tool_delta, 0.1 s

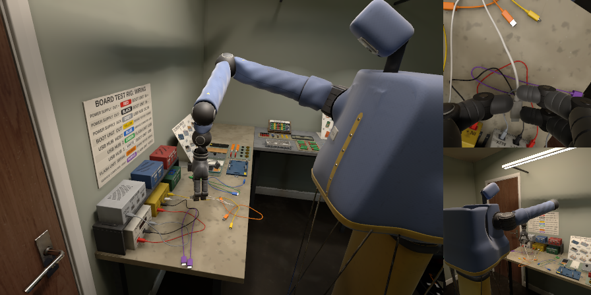R -73 578 834, -4 100 -5, 25 -4 -97, 5, tips 0 -17 159, 15 8 161, -15 14 160. Base. Camera 739, 2 38 92, 100 -5 0

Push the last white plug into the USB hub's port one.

R447521496499496517495t500515491i500486492m500487493 B500500500
